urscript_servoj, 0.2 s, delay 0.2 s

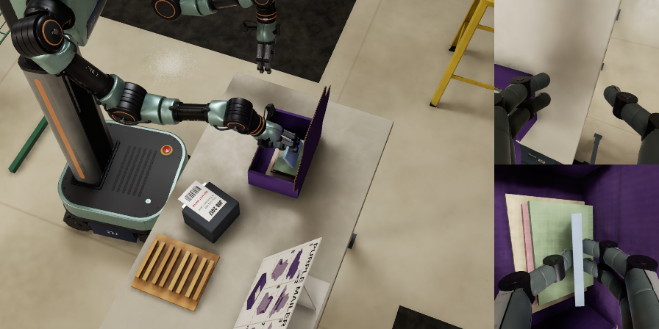R joints 27 -5 75 6 -66 1, 696 -154 71, 57 19 -80, 82 -7 57, 4, tips 0 -9 145, 12 12 146, -12 11 147. L joints 28 -9 87 11 -107 -84, 569 109 108, 10 -32 -94, 4 95 -32, 56, tips 0 37 146, 12 -35 147, -12 -35 147. Torso joints 763. Base. Camera 886 -1204 1767, -15 49 -86, 97 24 -3
servoj([0.4775, -0.0906, 1.3039, 0.1113, -1.1576, 0.0126]) # right
rq_move(248) # right
set_thumb([0.000, -0.009, 0.145]) # right
set_index([0.012, 0.012, 0.146]) # right
set_middle([-0.012, 0.011, 0.147]) # right
servoj([0.4804, -0.1498, 1.5219, 0.1913, -1.8719, -1.4601]) # left
rq_move(142) # left
set_thumb([0.000, 0.037, 0.146]) # left
set_index([0.012, -0.035, 0.147]) # left
set_middle([-0.012, -0.035, 0.147]) # left
set_torso([0.763])
set_base([0.000, 0.000, 0.0000])

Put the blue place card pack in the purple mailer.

servoj([0.4791, -0.0880, 1.2957, 0.1144, -1.1488, 0.0120]) # right
rq_move(255) # right
set_thumb([0.000, 0.005, 0.138]) # right
set_index([0.012, 0.001, 0.141]) # right
set_middle([-0.012, -0.003, 0.141]) # right
rq_move(143) # left
set_index([0.012, -0.036, 0.147]) # left
set_base([0.000, 0.000, 0.0001])
